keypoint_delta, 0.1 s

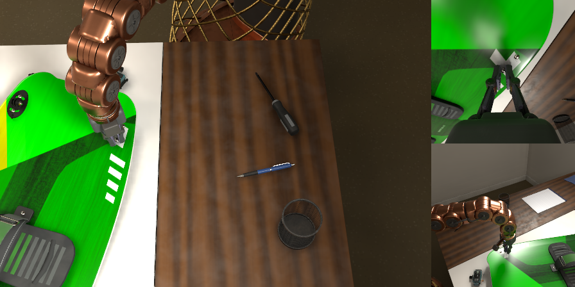R -239 1017 540, 0 100 1, 92 0 40, 9. Camera 1082, -1 89 46, 100 1 0

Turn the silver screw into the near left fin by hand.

R500500500502500512497500485
